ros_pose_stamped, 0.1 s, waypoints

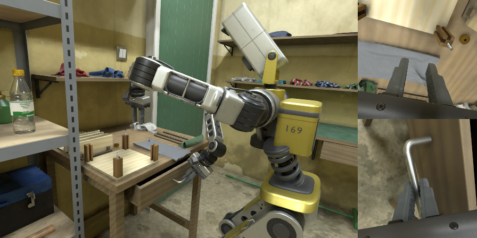R 321 70 714, 57 17 -81, 82 1 57, 10. L 548 165 961, 9 -14 -99, 100 5 8, 28. Base. Camera -130 791 1182, 57 -79 -22, -80 -59 6
right_pose: {position: {x: 0.3214, y: 0.0703, z: 0.7141}, orientation: {x: 0.651, y: 0.693, z: 0.269, w: 0.155}}
right_gripper: {position: 0.0099}
left_pose: {position: {x: 0.5478, y: 0.1654, z: 0.9611}, orientation: {x: 0.689, y: 0.720, z: -0.018, w: 0.080}}
left_gripper: {position: 0.0278}
base: {forward: 0.0000, left: 0.0000, turn_left: 0.000}

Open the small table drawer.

right_pose: {position: {x: 0.3071, y: 0.0703, z: 0.7134}, orientation: {x: 0.654, y: 0.693, z: 0.265, w: 0.146}}
right_gripper: {position: 0.0069}
left_pose: {position: {x: 0.5475, y: 0.1651, z: 0.9618}, orientation: {x: 0.688, y: 0.721, z: -0.016, w: 0.082}}
